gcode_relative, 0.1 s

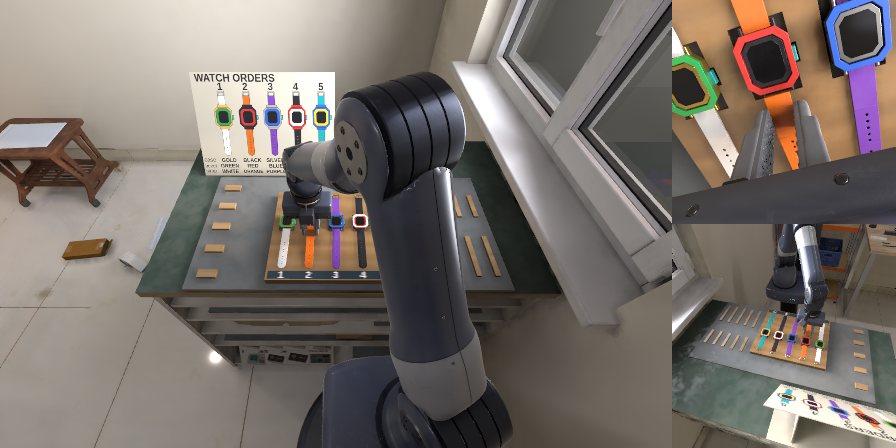R 472 220 914, 0 0 -100, 0 -100 0, 19. Base. Head 0 52. Camera 16 154 1522, 62 0 -79, 0 -100 0

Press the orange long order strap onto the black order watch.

G91 G1 X0.3 Y-0.6 Z0.1 A0.0 B0.0 C0.0 S10.9
